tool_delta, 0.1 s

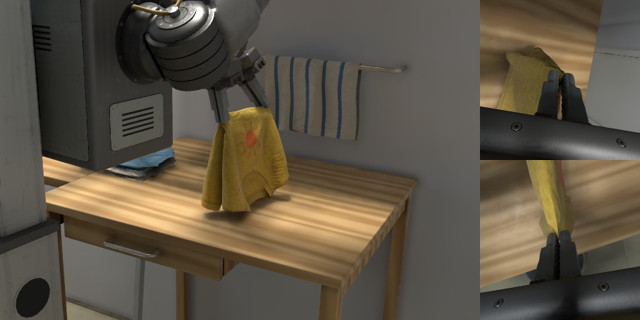R -30 295 1214, 19 97 12, 82 -10 -56, 3. L 60 296 1354, 58 81 0, 71 -51 -48, 6. Base. Camera 524, 1 31 95, 100 -3 0

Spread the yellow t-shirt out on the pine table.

R506500488500502500497 L508505490496502499501
